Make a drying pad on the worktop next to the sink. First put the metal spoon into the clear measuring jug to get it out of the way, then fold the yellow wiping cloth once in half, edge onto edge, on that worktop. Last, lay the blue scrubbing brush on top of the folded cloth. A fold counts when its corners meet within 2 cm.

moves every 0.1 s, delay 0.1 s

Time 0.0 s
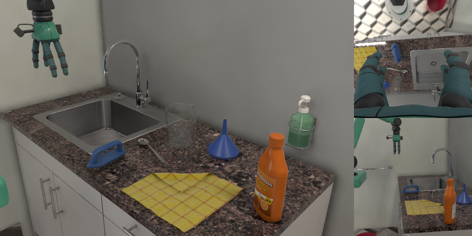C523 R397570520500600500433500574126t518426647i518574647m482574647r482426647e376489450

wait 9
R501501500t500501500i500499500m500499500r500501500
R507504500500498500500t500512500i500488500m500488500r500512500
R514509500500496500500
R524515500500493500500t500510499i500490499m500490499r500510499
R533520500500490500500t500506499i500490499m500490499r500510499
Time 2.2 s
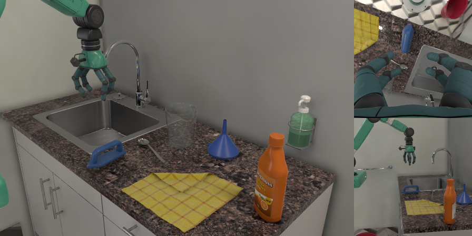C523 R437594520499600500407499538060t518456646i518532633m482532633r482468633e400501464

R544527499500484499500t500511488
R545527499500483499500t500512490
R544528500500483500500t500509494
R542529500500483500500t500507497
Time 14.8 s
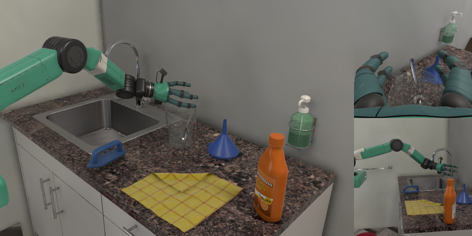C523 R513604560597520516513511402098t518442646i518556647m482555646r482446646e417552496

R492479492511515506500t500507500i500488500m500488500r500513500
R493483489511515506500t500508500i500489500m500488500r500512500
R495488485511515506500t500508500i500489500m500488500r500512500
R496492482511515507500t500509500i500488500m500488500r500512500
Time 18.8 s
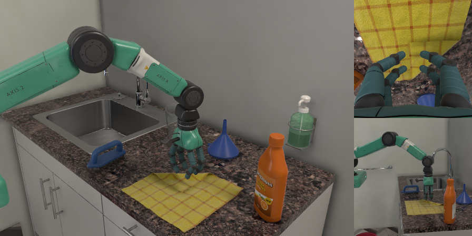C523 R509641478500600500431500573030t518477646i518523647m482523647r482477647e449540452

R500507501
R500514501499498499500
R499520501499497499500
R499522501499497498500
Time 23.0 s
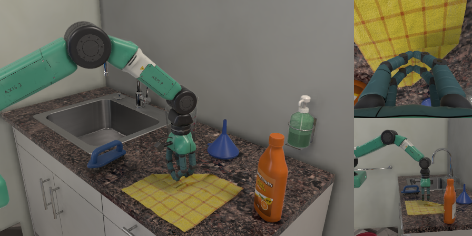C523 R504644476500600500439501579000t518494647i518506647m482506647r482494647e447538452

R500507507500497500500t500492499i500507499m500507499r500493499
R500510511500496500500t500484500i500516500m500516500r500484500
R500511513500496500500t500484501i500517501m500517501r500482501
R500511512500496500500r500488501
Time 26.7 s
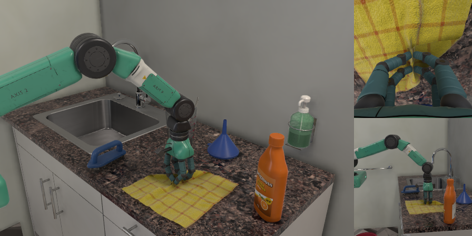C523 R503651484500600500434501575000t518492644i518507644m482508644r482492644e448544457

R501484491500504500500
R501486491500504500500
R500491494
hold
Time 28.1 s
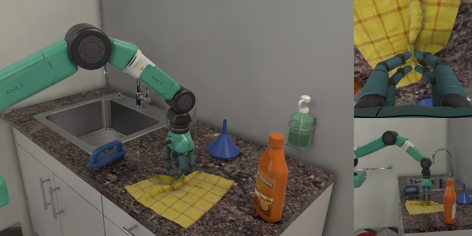C523 R504645481500600500438501578006t518489646i518511647m482511646r482489647e447539454

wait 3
R500501500499499499500t500488500i500512500m500512500r500488500
R499502500498498498500t500476500i500524500m500523500r500476500
R498502501497497497500i500521500r500479500
R498502501496497496500
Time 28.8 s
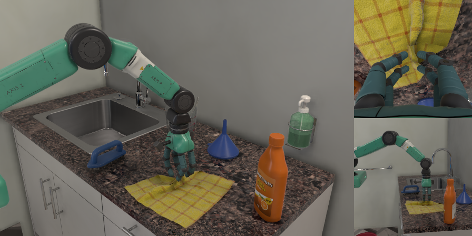C523 R503645480502600498437503577038t518472647i518526647m482526647r482474647e446539455

R499503501496497496500
R499504500496497497500
R499506500497498498500
R499508500498499499500
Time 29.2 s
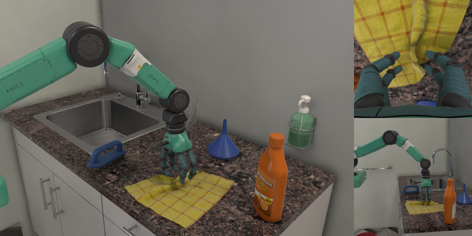C523 R503647480507599492434511574053t518465646i518534647m482534646r482466647e445539458

R499509500
R500510500
R500511500
R500511501
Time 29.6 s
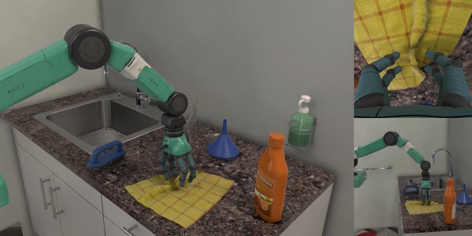C523 R503651481508599491433512574053t518465646i518534647m482534646r482466647e446541459

R497507504
R494503507
R492501509
R492501510i500501500
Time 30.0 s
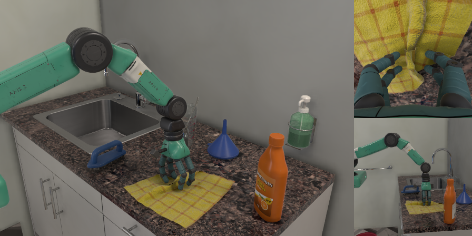C523 R501653483508599491433512574052t518465646i518533646m482534646r482466647e445542460

R492501511
R491501511i500502500
R491500511m500501500
R492500511i500503501
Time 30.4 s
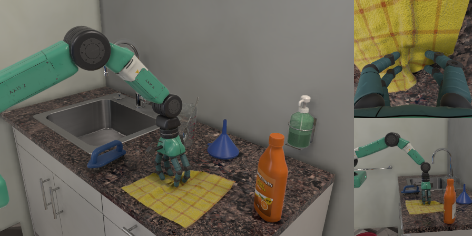C523 R498653487508599491433512574052t518465646i518533646m482534646r482466647e443541463

R492501510
R493501509
R496501505
hold
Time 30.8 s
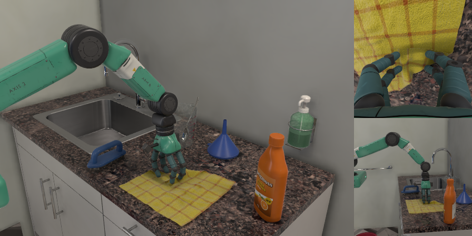C523 R495653491508599491433512574053t518465646i518534647m482534646r482466647e442541466

R500501500i500503500
hold
R500500500t500505500i500496500m500495500r500505500
R500495500500499500500
R502491499501499501500t500505500i500495500r500505500
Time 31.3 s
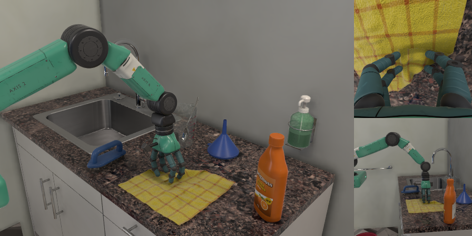C523 R494652491508599491433512573047t518469646i518532647m482531646r482469647e442541465

R507491495502499502500t500501500i500499500m500499500r500501500
R512494491503500502500t500508498i500488497m500488497r500513497
R514498489502501502500t500502500i500497500m500497500r500502500
R513502489502501502500t500508499i500488498m500489498r500512497
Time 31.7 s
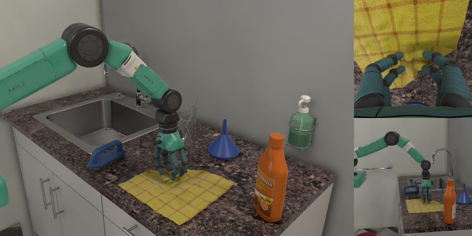C523 R498650488505600494433507573033t518475645i518524645m482524645r482477646e444540462

R510505493t500498501i500503501m500504501r500496501
R506508495i500504501m500504501
R503509498
R501509499
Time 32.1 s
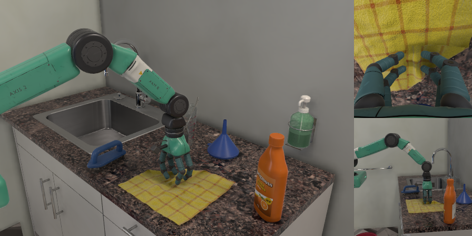C523 R501653486504600496433506574037t518473646i518526646m482527646r482474646e446544460

hold
R500501500501500500500
R500501500
hold
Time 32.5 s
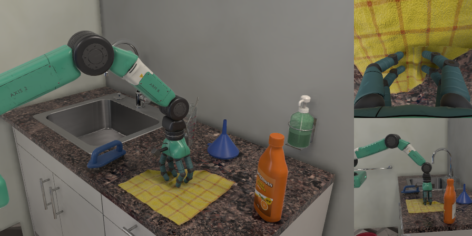C523 R501654486504600496433505574038t518473646i518527646m482527646r482473646e447544460

hold
R500501500501500502500
R501502500503500503500
Ri500502500
Ri500502501
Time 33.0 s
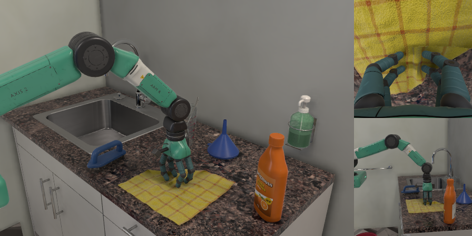C523 R501654486501600499433501574038t518473646i518527646m482527646r482473646e448545459

hold
Rm500501501
Rt500505500i500496500m500496500r500505500
R499501501
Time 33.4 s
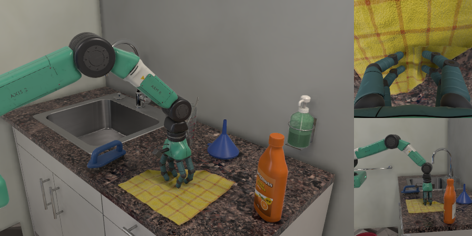C523 R501654486501600499433501574037t518474646i518527647m482527647r482474647e448545459

R498501502t500505500i500495500m500495500r500505500
R498501503t500505500i500495500m500496500r500505500
R498501503t500504500i500496500m500496500r500505500
R497501503t500504500i500496500m500496500r500505500
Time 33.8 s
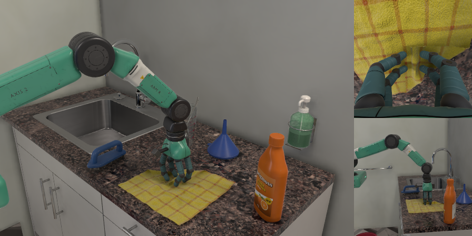C523 R501654487501600499433501574024t518481646i518521646m482521646r482480647e447545459

R497500502499500499500t500504500i500496500m500496500r500505500
R498500502498500498500t500504500i500496500m500496500r500505500
R498500503t500504500i500496500m500496500r500505500
R498500503498500498500t500504500m500496500r500505500
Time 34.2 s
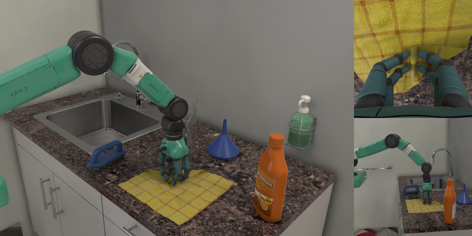C523 R499654488503600497433504574014t518486646i518516646m482516646r482486647e446544461

R498500503498500498500t500504500i500497501m500496501r500505500
R497500503498500498500t500504500i500497501m500496501r500505500
R497500503498500499500t500504500i500496500m500496500r500505500
R497500503498500499500t500504500i500495500m500495500r500505500
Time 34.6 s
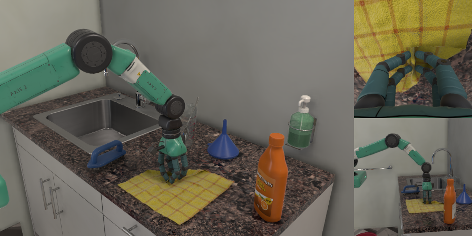C523 R499654489505600495433507574005t518491646i518511646m482511647r482492647e445543463

R498501502t500504500i500495500m500495500r500505500
R499500501t500505500i500495500m500495500r500506500
R499499500t500505500i500494500m500494500r500507499
R499495500501501501500t500507499i500493499m500492499
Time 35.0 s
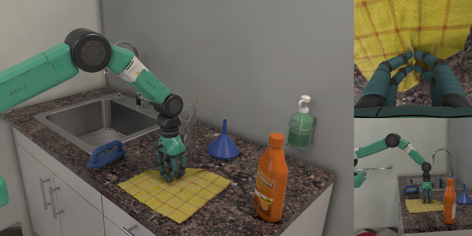C523 R498653489506600494433509574001t518493648i518510648m482510648r482493649e444543463

R500489499502503502500t500503499i500496499m500495498r500505498
R501483495503504502500t500517491i500477488m500477488r500525487
R501481491504505503500t500528482i500461474m500461473r500541472
R500483490503505503500t501537473i500451460m500451459r500550457
